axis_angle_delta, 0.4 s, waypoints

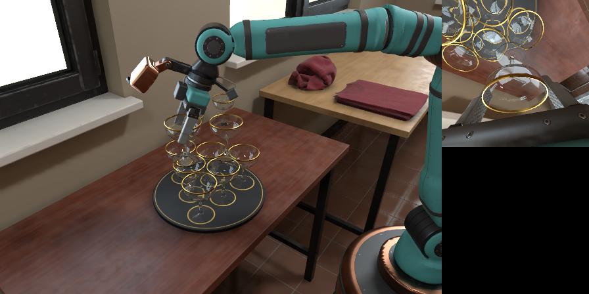R 544 595 1022, 19 35 -92, -87 49 0, 91. Camera -98 1020 1428, 65 -56 -52, -66 -75 -1

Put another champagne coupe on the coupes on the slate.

position: -1.8 -4.3 -0.8; rotation: -0.18 0.07 0.98 0.8; gripper: 8.5
